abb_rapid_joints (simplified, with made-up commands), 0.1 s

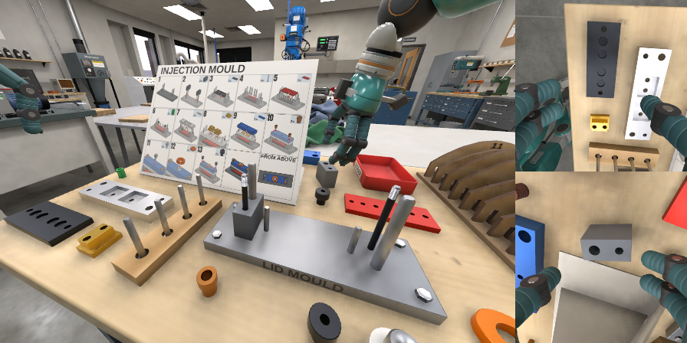R joints 96 54 -91 83 -80 60 46, 573 -153 942, 19 19 -96, -98 0 -20, 70, tips 0 -44 145, 12 43 146, -12 43 146. L joints 107 91 -101 107 -74 78 15, 415 378 1014, 0 0 -100, 95 -31 0, 69, tips 0 44 145, 12 -43 147, -12 -43 147. Torso joints 484. Base. Head 2 27. Camera 200 3 1070, 89 3 -45, 4 -100 0
T_ROB_R: MoveAbsJ [96.3,53.8,-91.3,83.1,-79.8,59.6,46.0], v10, fine, tool0;
T_ROB_R: g_MoveTo 69.9;
T_ROB_R: Set_thumb [0.0,-44.4,145.2];
T_ROB_R: Set_index [11.5,42.6,146.4];
T_ROB_R: Set_middle [-11.5,42.6,146.4];
T_ROB_L: MoveAbsJ [107.3,91.2,-101.2,107.2,-73.8,78.1,15.1], v10, fine, tool0;
T_ROB_L: g_MoveTo 69.4;
T_ROB_L: Set_thumb [0.0,43.7,145.2];
T_ROB_L: Set_index [11.5,-42.8,146.6];
T_ROB_L: Set_middle [-11.5,-42.7,146.6];
Set_torso [484.1];
Set_base [0.0,0.0,0.0];
Set_head [2.1,27.0];

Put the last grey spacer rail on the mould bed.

T_ROB_R: MoveAbsJ [95.8,53.5,-91.4,82.8,-80.1,59.2,45.9], v20, fine, tool0;
T_ROB_R: g_MoveTo 69.5;
T_ROB_R: Set_thumb [0.0,-43.8,144.9];
T_ROB_R: Set_index [11.5,42.5,146.7];
T_ROB_R: Set_middle [-11.5,42.5,146.7];
T_ROB_L: MoveAbsJ [107.4,91.1,-101.3,107.3,-73.9,78.1,15.2], v10, fine, tool0;
T_ROB_L: g_MoveTo 70.2;
T_ROB_L: Set_thumb [0.0,44.5,145.2];
T_ROB_L: Set_middle [-11.5,-42.9,146.5];
Set_base [0.0,0.2,0.0];
